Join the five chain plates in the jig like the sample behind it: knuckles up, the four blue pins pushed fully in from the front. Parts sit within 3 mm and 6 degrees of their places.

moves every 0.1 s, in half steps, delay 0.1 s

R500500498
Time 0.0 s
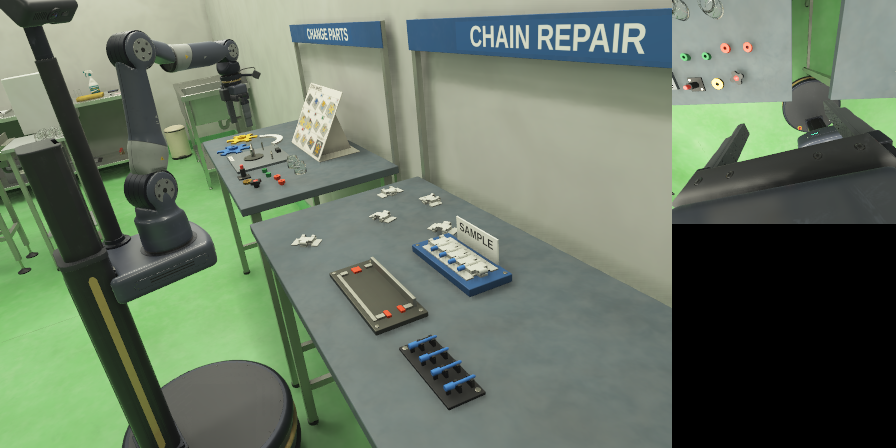C525 R406583658499600500559500419110e362511588

B501497498
B502488494
B504476488
B507464482
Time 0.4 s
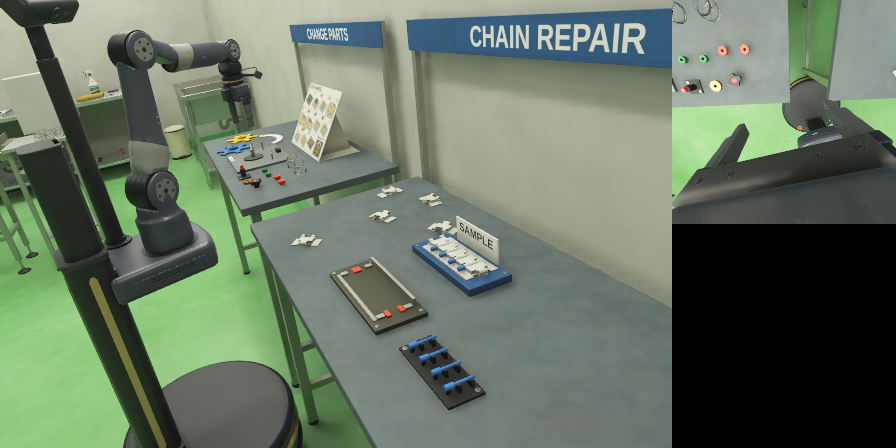C525 R409583655499600500558500418110e363511586

B508455477
B509447472
B510441469
B511438468
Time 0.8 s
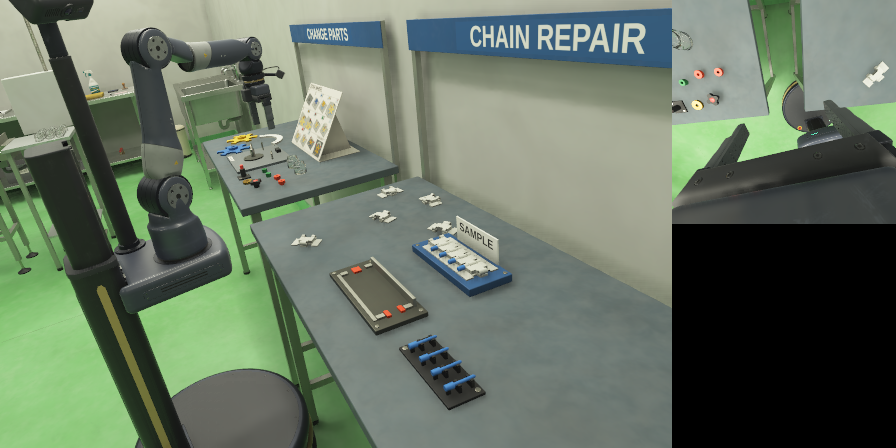C525 R431583634499600500551500414110e378511571

B511437468
B511437467
B510442469
B509446472
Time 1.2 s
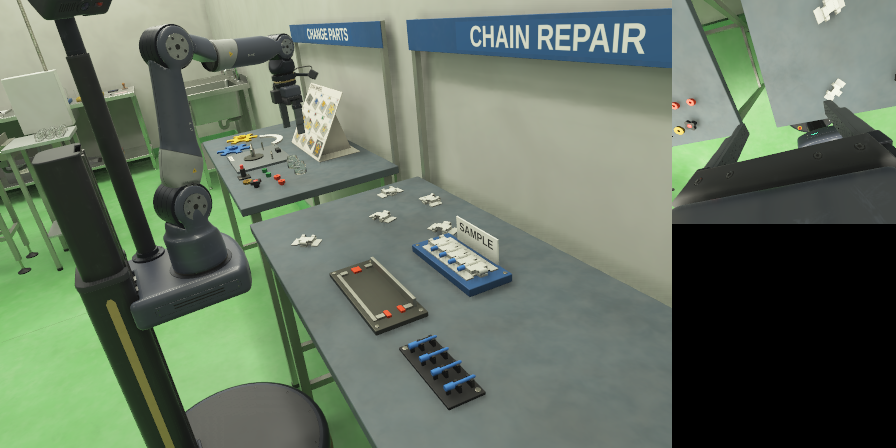C525 R457583605499600500543500410110e398511548

B508455477
B506463481
B504475487
B503487493
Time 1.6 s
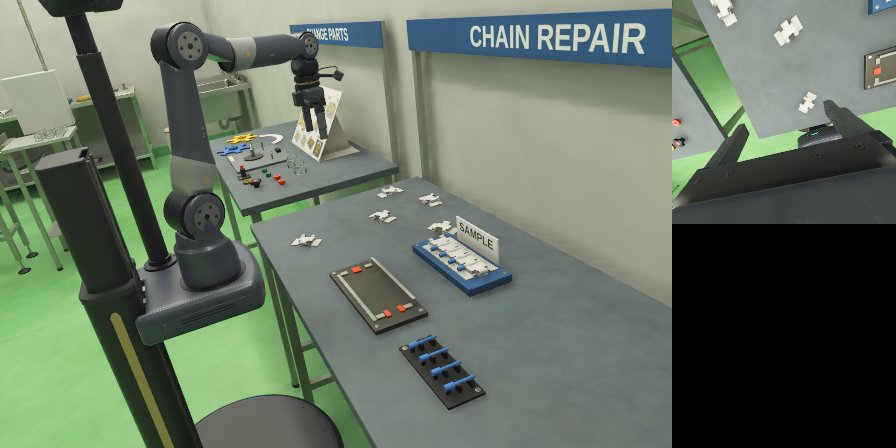C525 R473583583499600500536501407110e412511528

hold
hold
hold
hold
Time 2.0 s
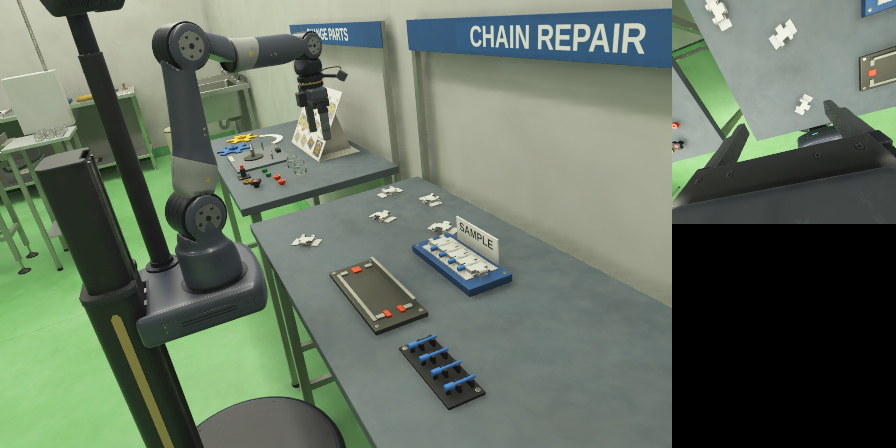C525 R474583581499600500536500407110e414511525

hold
R512512511500512500460
R526526529500526500460
R545542550500542500460
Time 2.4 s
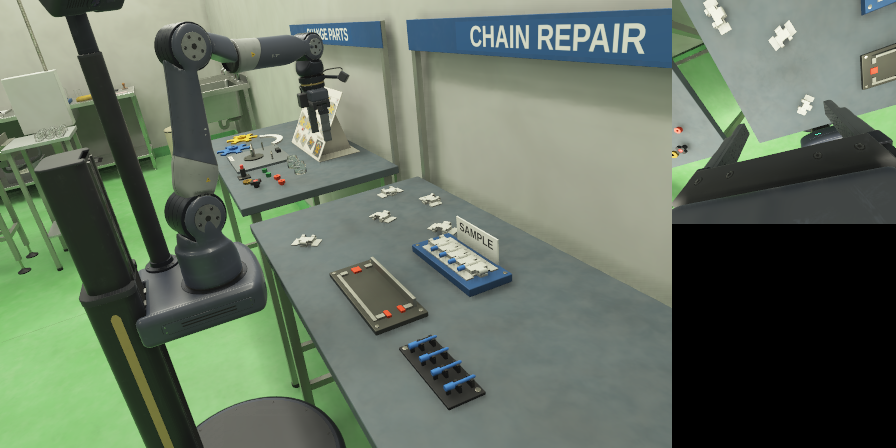C525 R475584582499600500532500405110e415511526

R560554566500556498460
R567566577500564498462
R567566577502566499500
R569566577502566499500
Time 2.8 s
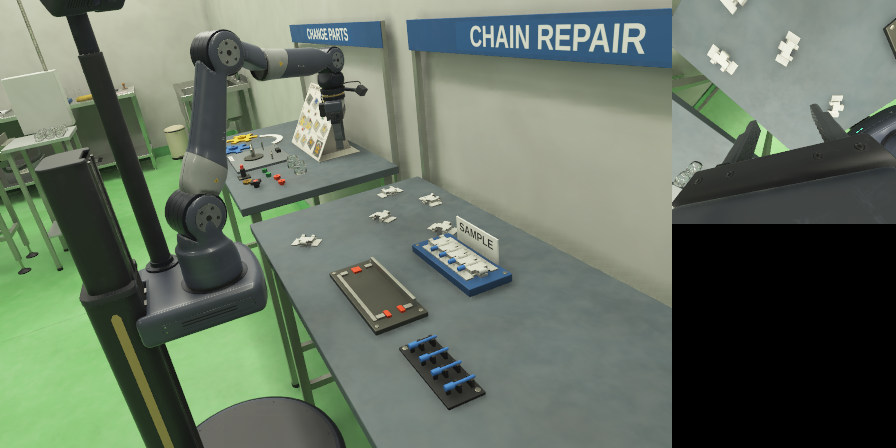C525 R489597598499600499488499401070e428518540

R573568580502568499500
R571568579502568499500
R571568579502568499500
R567566577500568498500
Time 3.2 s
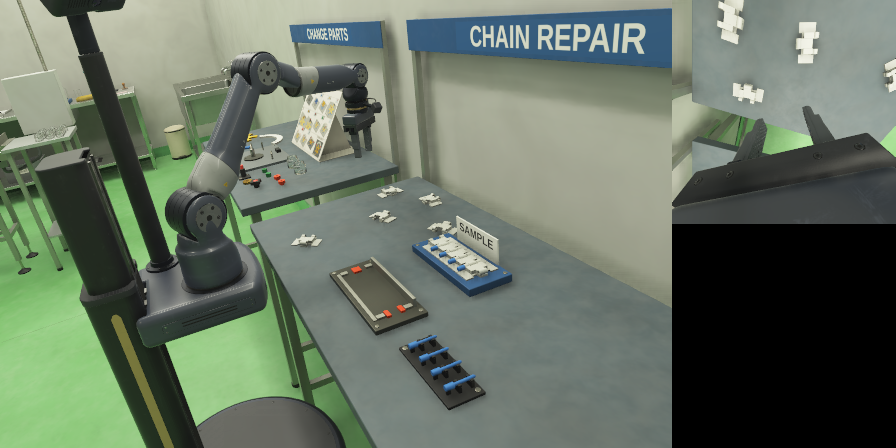C525 R505612616500600500440500420054e444533556

R565572572500566498500
R555578561502550499500
R542580547502534499500
R526568527502518499500
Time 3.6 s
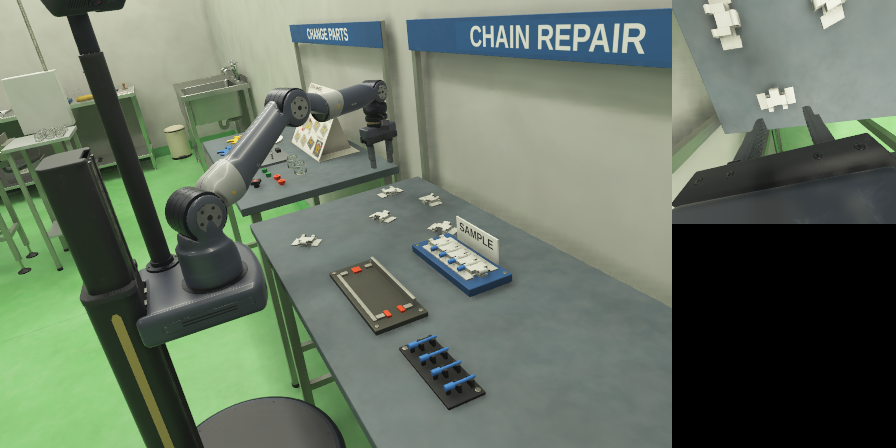C525 R518628630500600500413499452054e457558570

R512552511
R503526503
hold
R499498498500500500500
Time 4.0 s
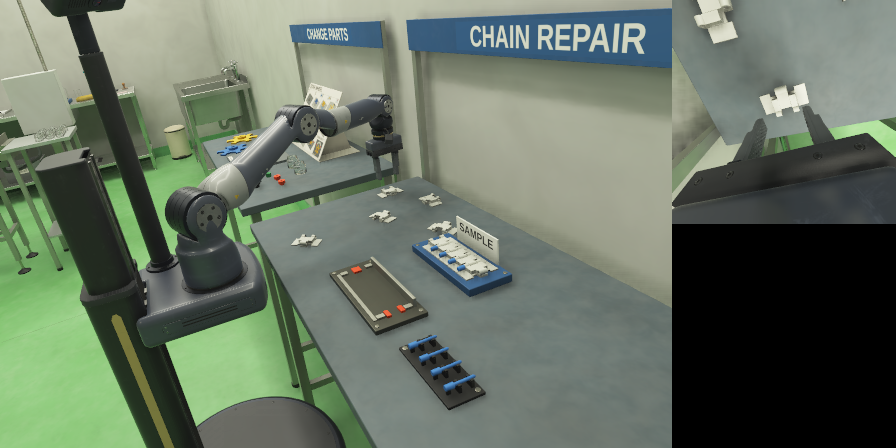C525 R521638633500600500410500456054e461571574

hold
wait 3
R499496498
R499494496
hold
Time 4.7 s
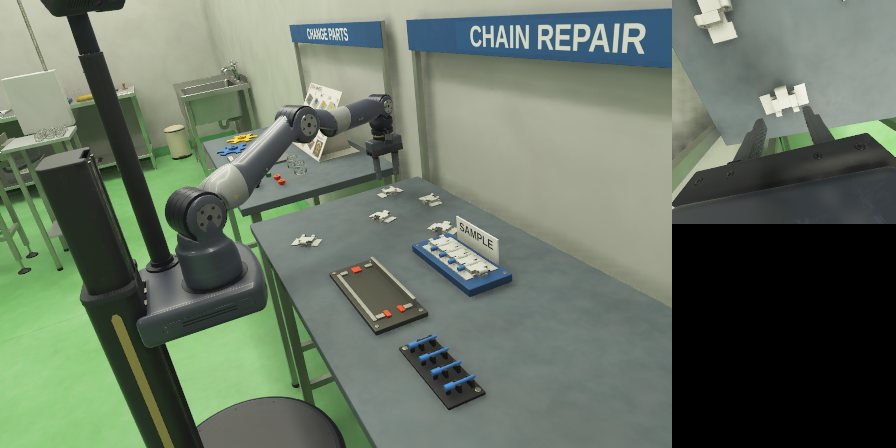C525 R521638633500600500410500456054e461571574

hold
R499498498
hold
R497506495
R498520493
R498536491
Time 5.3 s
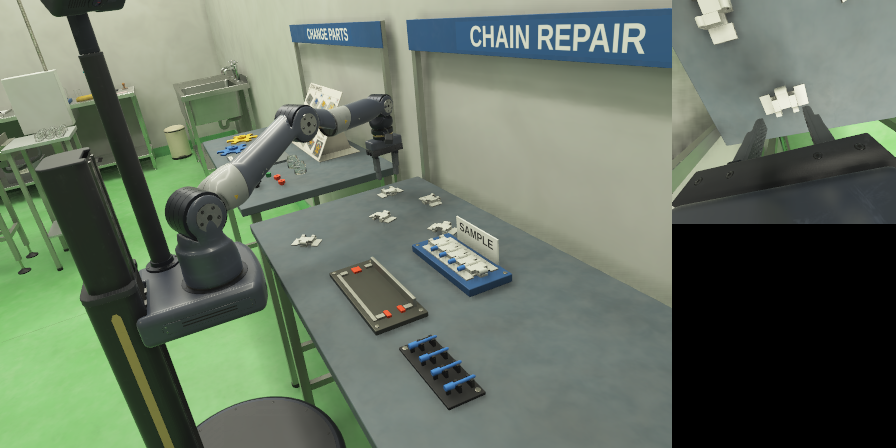C525 R521638633500600500410500456054e461570574

R500548490
R500546492
R500532494
R497518495500498500460
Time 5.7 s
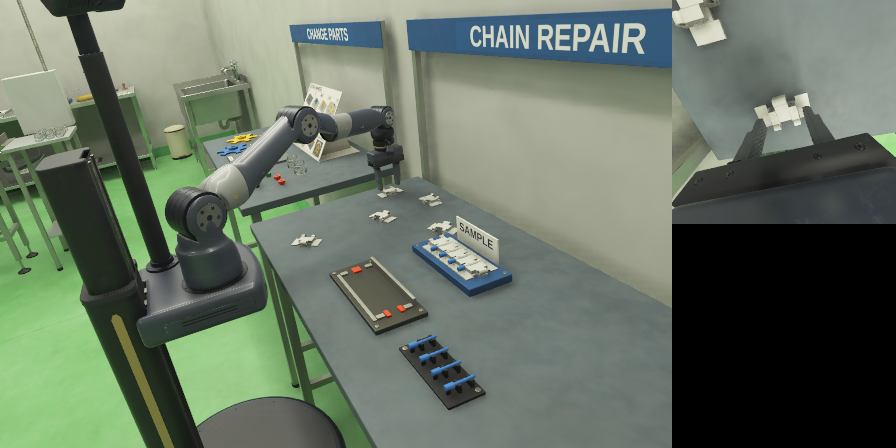C525 R521648632500600500410500456054e462572574

R499506498500498500460
R499500498500500500460
R499496498500500500460
R499496498500500498490
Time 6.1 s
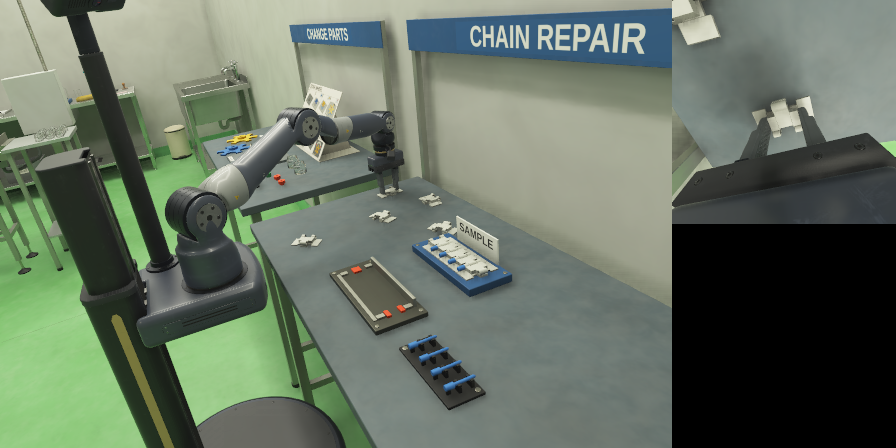C525 R521650631500600500410500456041e462573574

R500498498500500498490
R499498498500500500490
R499498498
hold
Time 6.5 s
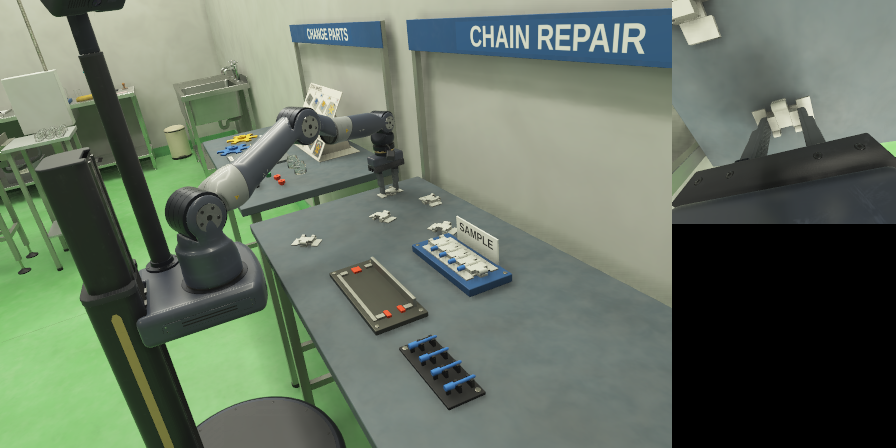C525 R521650631500600500410500456041e462572574

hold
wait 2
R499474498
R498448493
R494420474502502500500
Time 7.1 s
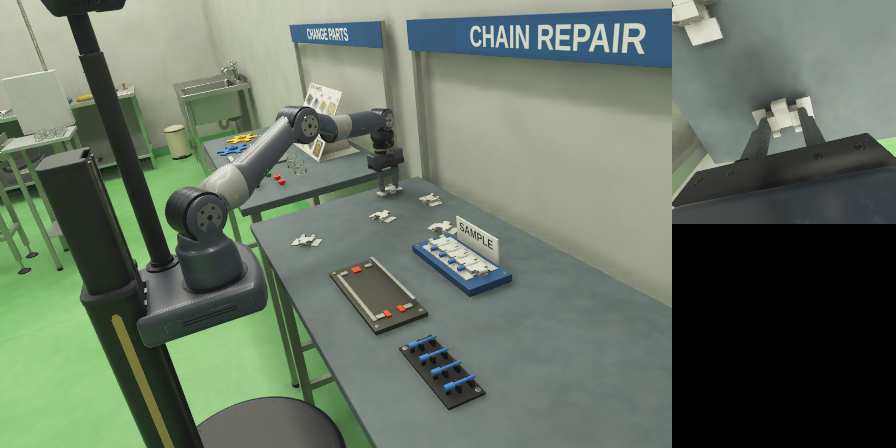C525 R521647631500600500410500456041e461571574

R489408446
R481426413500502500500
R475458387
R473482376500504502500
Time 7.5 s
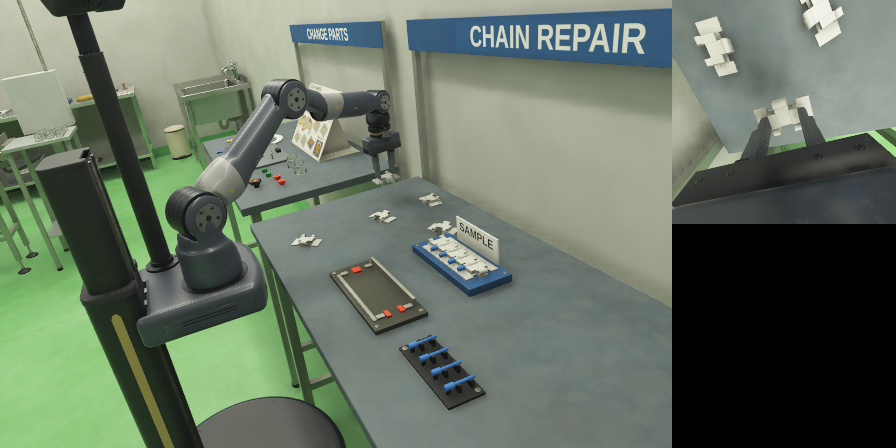C525 R517631617500600501410501457032e457552565

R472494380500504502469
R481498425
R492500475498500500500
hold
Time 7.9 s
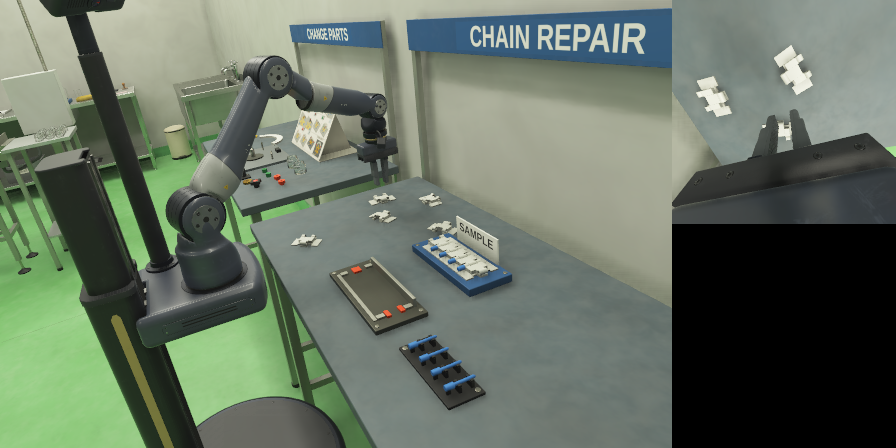C525 R513630598500600501409500459015e452536552

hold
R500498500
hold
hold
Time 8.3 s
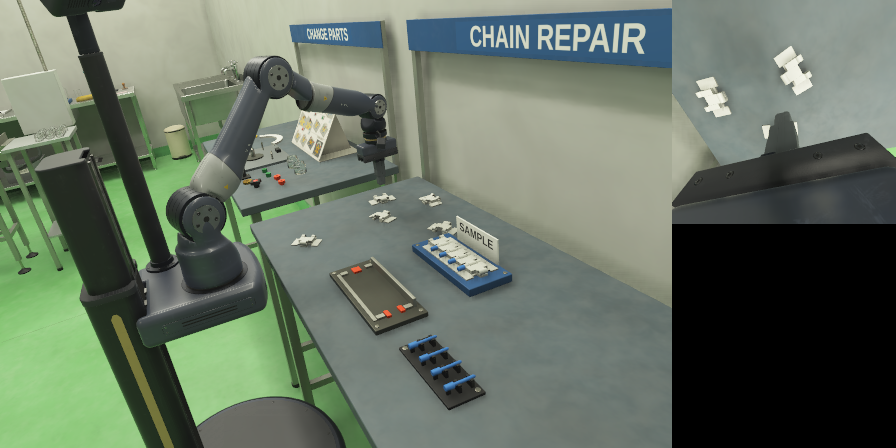C525 R513630598500600500409500459000e452536552

R498498493500482500540
R497498489500462500540
R498498485500438500540
R496500483500418500540
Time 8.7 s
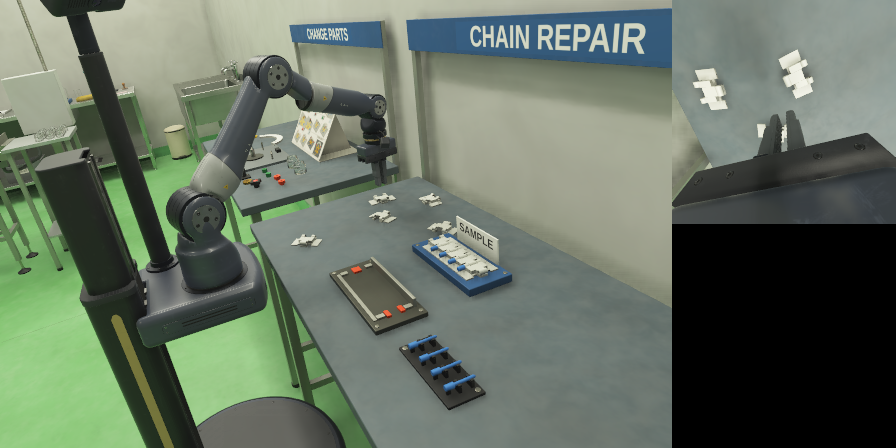C525 R513630597500600500416500447010e452536552

R495500480500408500535
R493500478500404500500
R495502478500402500500
R495504478498402500500
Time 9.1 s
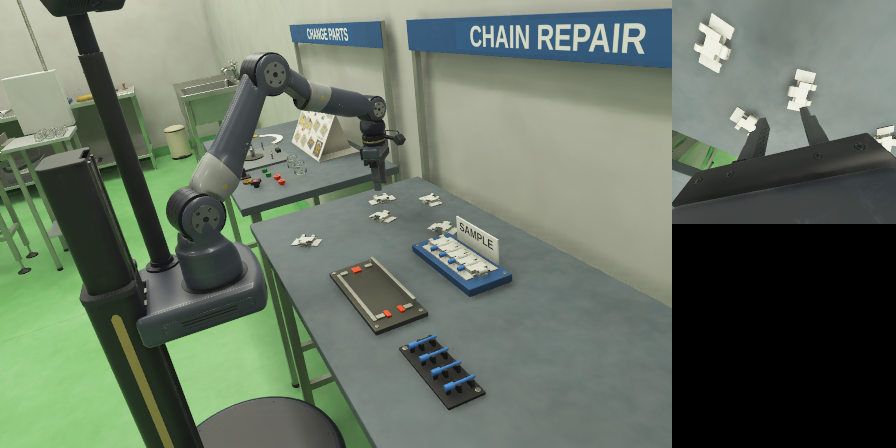C525 R512631593500600500466500406046e451534550

R495504478498404500500
R495506478500404500500
R494514474500414500500
R493524471498430500500
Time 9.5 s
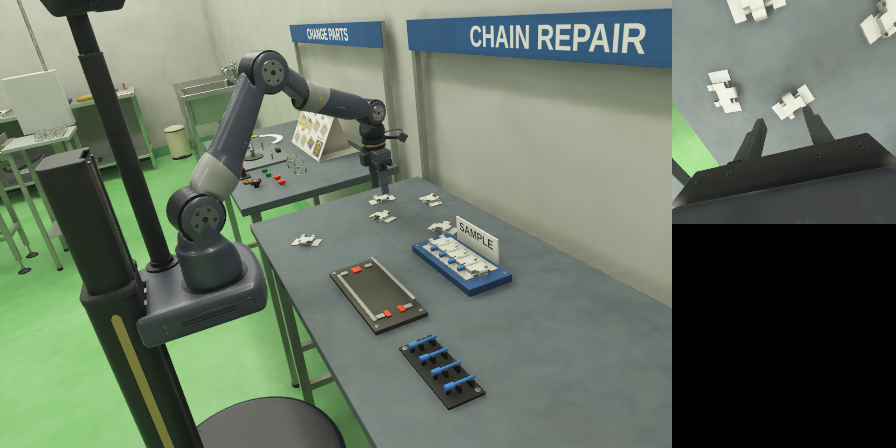C525 R511632588500600501545500411054e450532548

R494536476498462500500
R496542483500486500500
R499528489
hold
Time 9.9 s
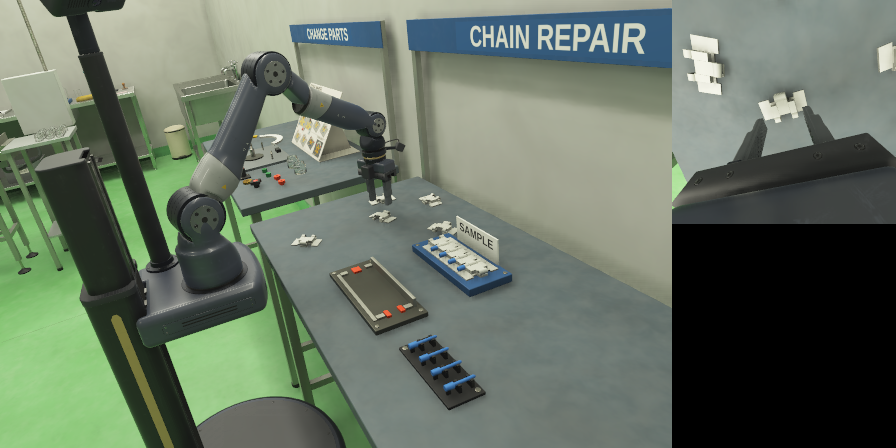C525 R510640584500600500566500425054e452533547

hold
hold
R496520499500502500500
R494542500
R496546501
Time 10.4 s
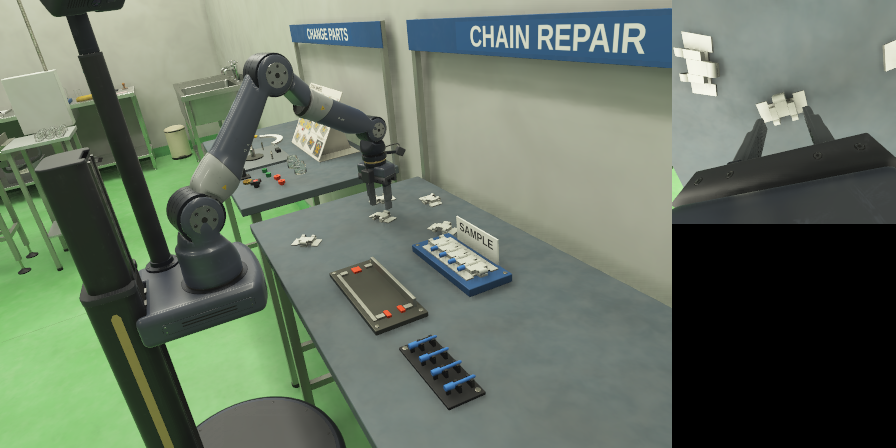C525 R510644584500600500565500424054e453534547

R498534500500500500460
R499518498500500500460
R499504498500500500460
R499500498500500500460
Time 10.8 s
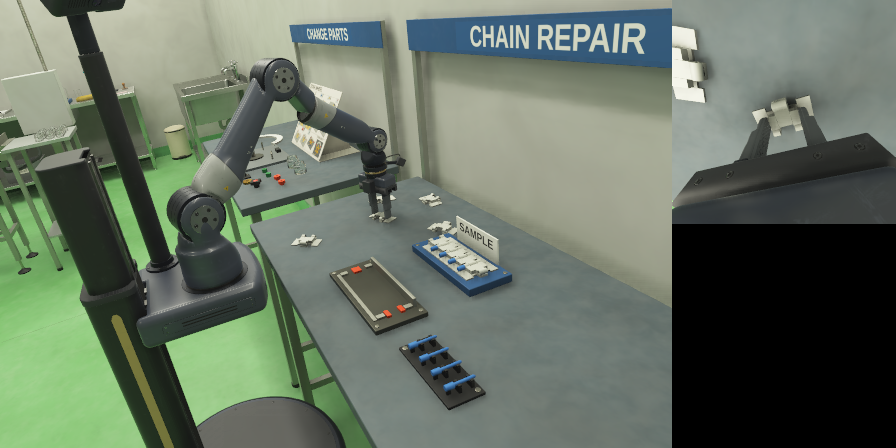C525 R510650584500600500565500424042e456537550

R499500498500500500490
R499500498500500500490
R499500498500500500490
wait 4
R499480498500506500500
R497456495500514500500
R494428476502536500500
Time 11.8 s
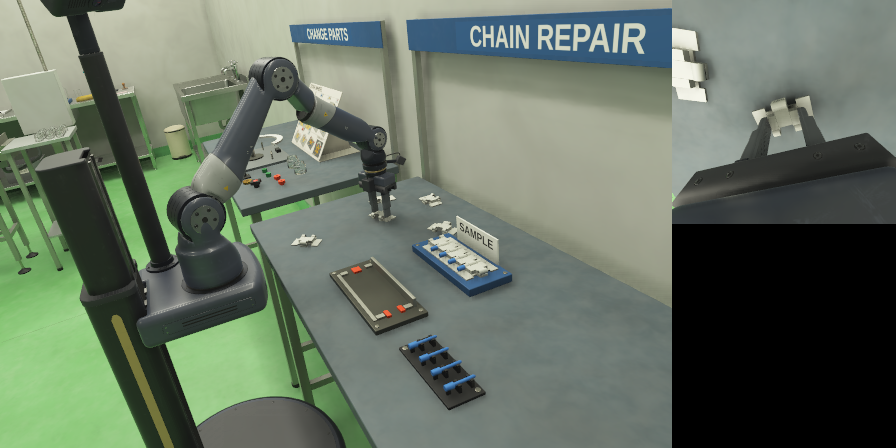C525 R510648584500600500562500422041e455537549

R489416452502558500500
R482432421500568500500
R476458397500572500500
R472482382500574500500
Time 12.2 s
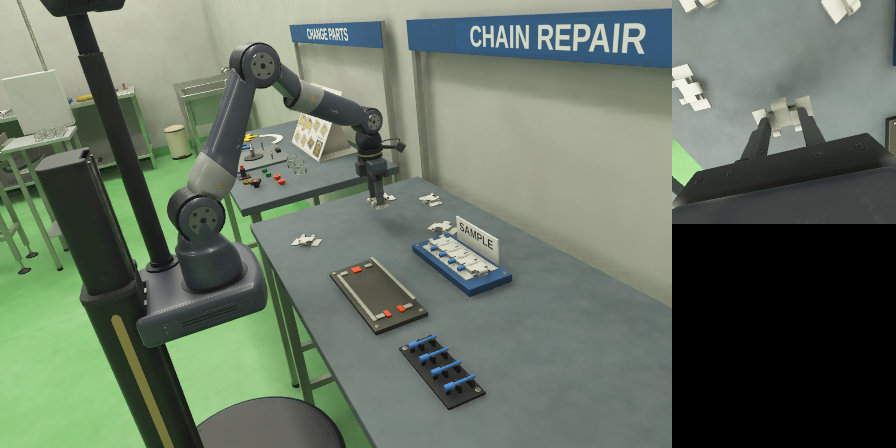C525 R507633571500600500524500403041e448527540

R472494380500574500500
R472498382500574500500
R472498382500574500500
R472500382498572501500
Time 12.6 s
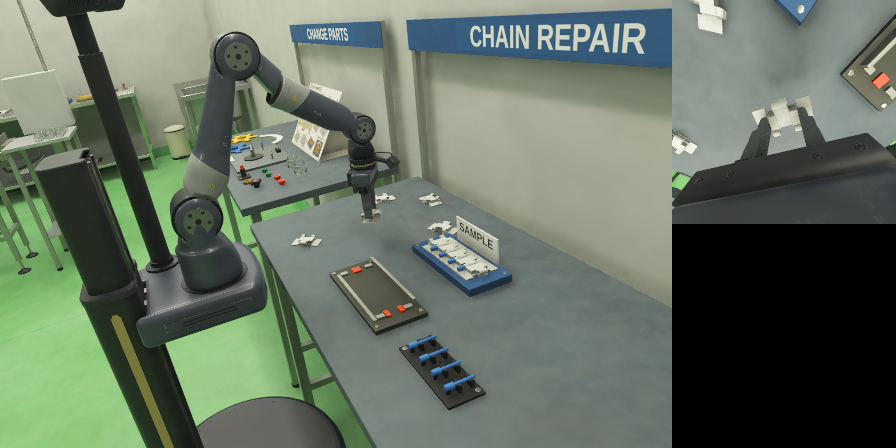C525 R500632546500600501468501405041e440519527

R474500380498572501500
R473500378500574500500
R472500380500572500500
R474508388498566500500
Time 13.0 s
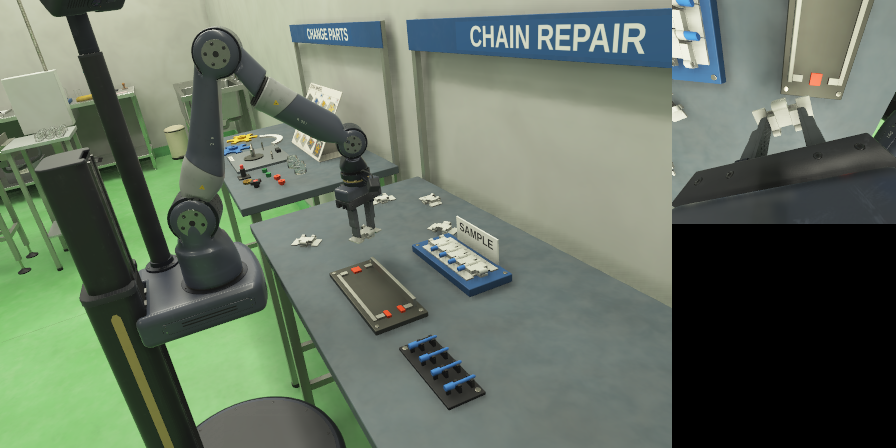C525 R494632520500600501423501436041e435515517

R476518397498554500500
R483528428498532500500
R491532461
R498522485
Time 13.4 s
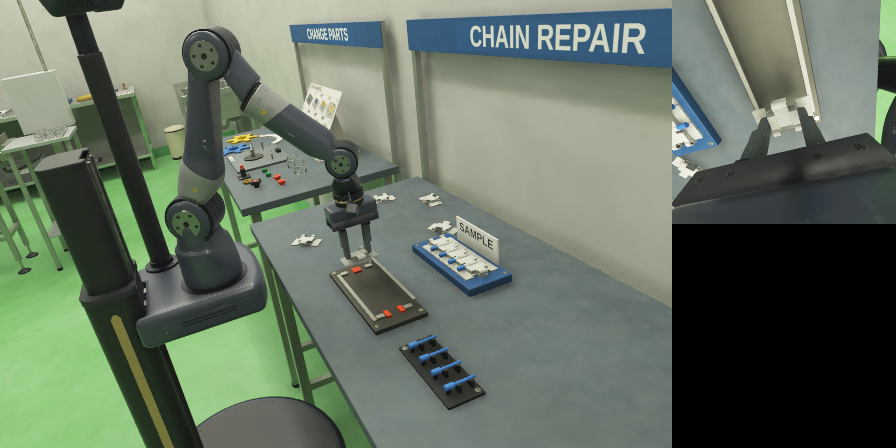C525 R490636502500600501406500465041e434515509

hold
R500500500
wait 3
R500500500
R501502502
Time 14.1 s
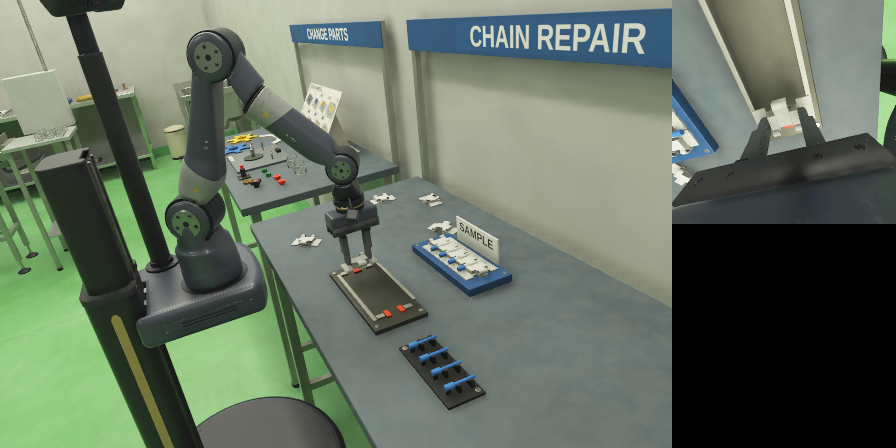C525 R490639500500600500406500465041e436516508

hold
hold
hold
R496506501502500500500
R493516502501500502500
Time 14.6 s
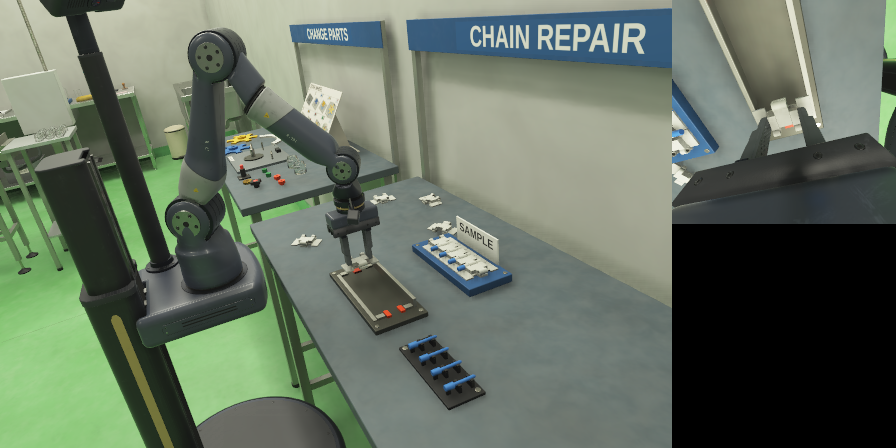C525 R490639501500600500406500465041e436516508

R495520503
R500520502
R501520502
R501520504
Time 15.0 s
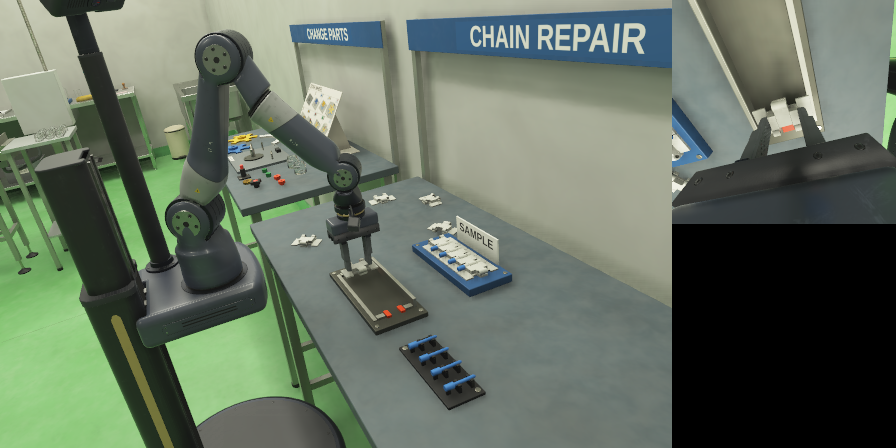C525 R489644501499600500406499465041e439518508

R503518505
R501514502
R503508503500498498500
R506504501
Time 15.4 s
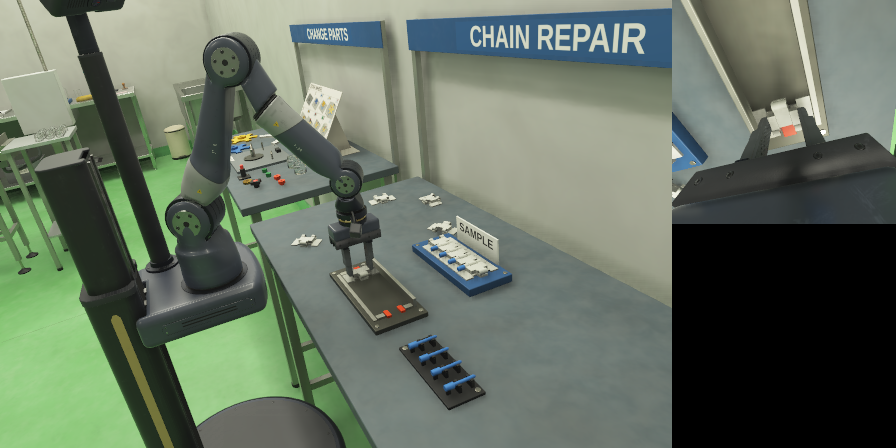C525 R490647502499600500406499465041e443519508

hold
hold
R506500501500498498511
R504500501
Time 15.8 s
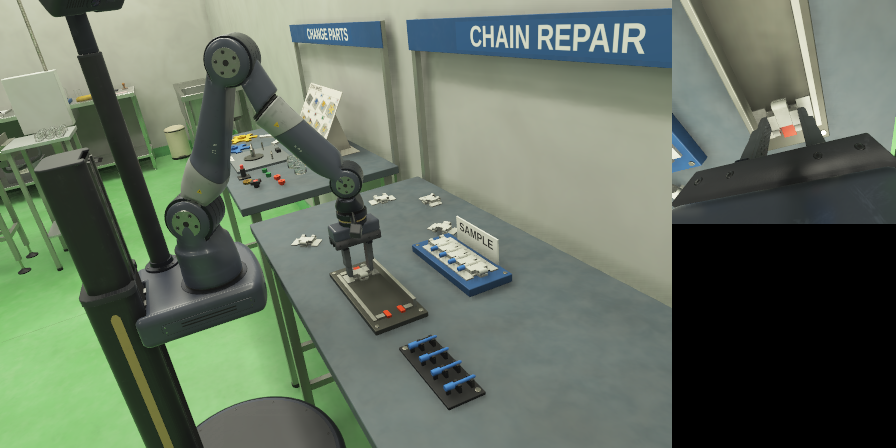C525 R490648502499600500407499464041e443520508

hold
hold
hold
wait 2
R500478500500498500500
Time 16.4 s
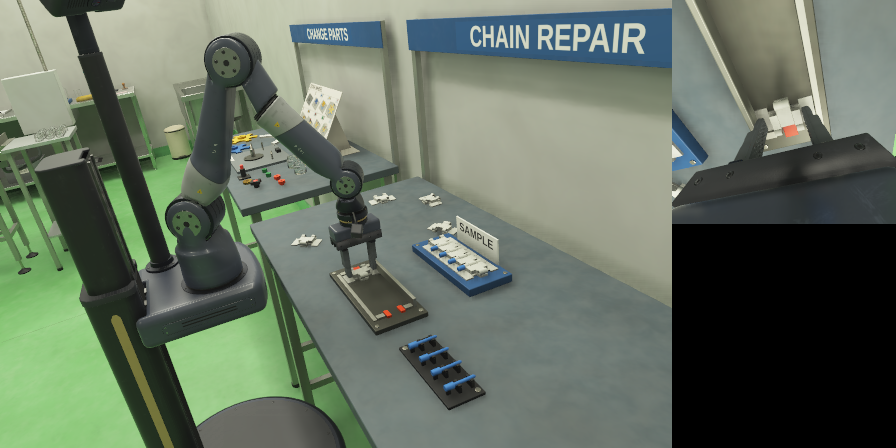C525 R490648502500600500407500464052e443520508

R503456503500490500503
R524438520500460500500
R548434541500430500500
R572452559500414500500
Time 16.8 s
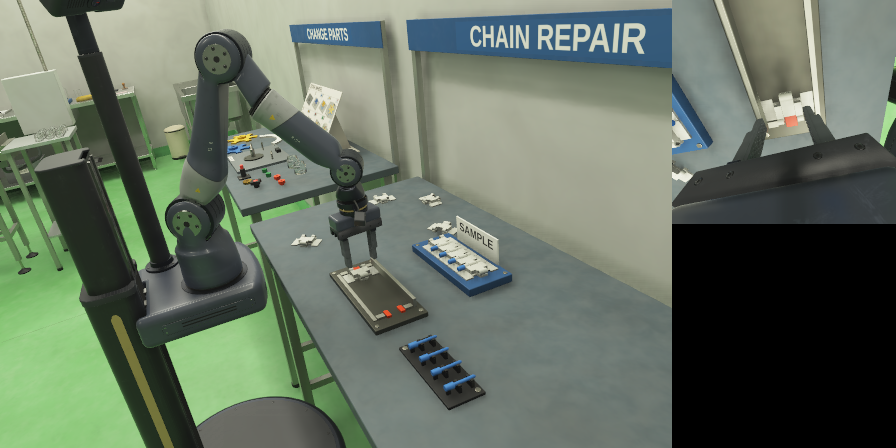C525 R492639504500600500413500451055e438517509

R585478573500408500500
R592494578500408500500
R595500581500408500500
R596502579500408500500
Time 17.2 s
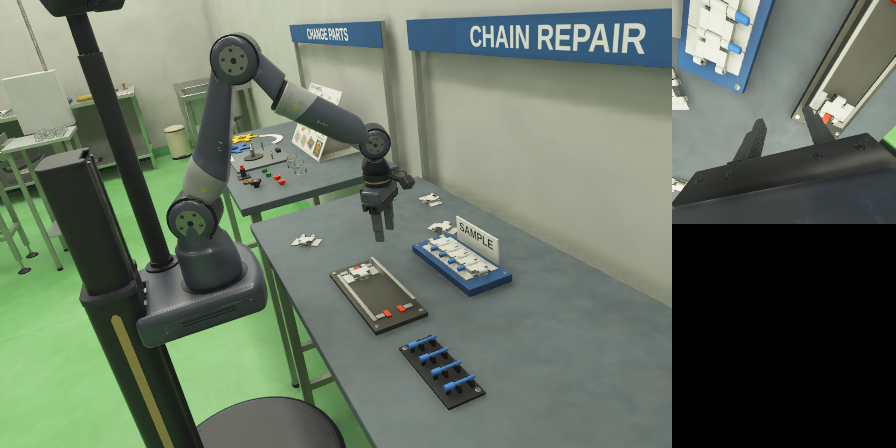C525 R508633517500600500455500411055e445521516

R594500579500406500500
R592500578500408500500
R594504579500408498500
R587516573502420499500
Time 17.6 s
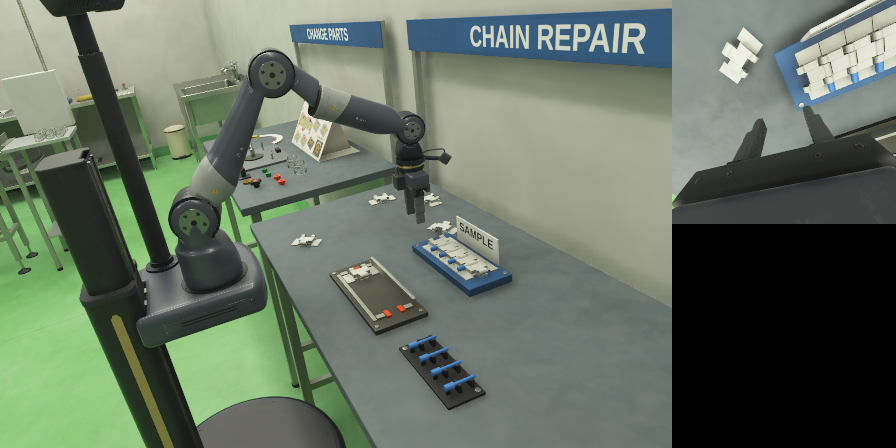C525 R531633537499600499532500405055e460532524

R577526564502434499500
R551536544500464498500
R526538521500488498500
R509524506
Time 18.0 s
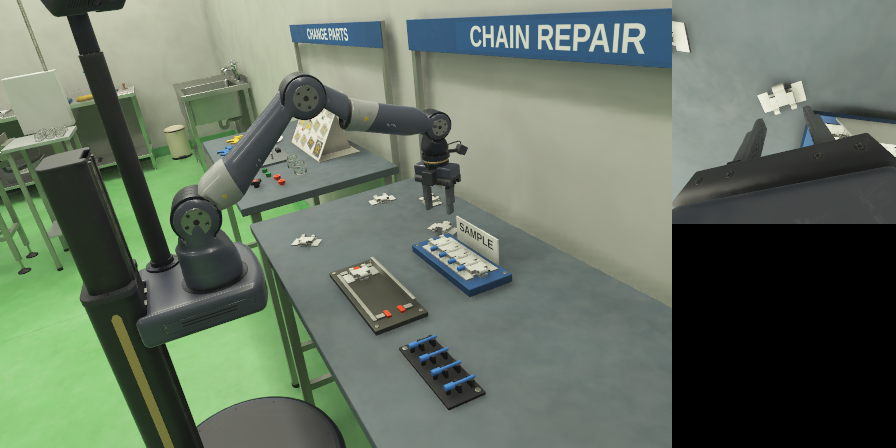C525 R547637550499600500571500430055e472547532

hold
hold
hold
hold
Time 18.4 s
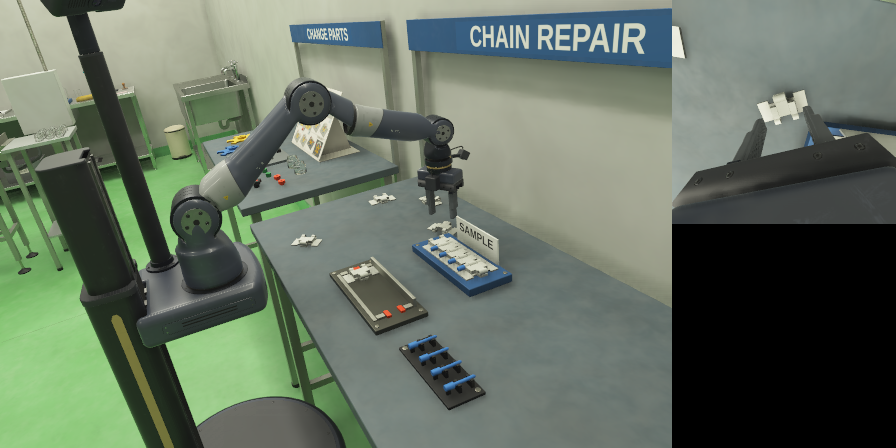C525 R549641551500600500573500431055e474550532

hold
hold
R497498497
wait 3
R498518500500498500500
R498540501
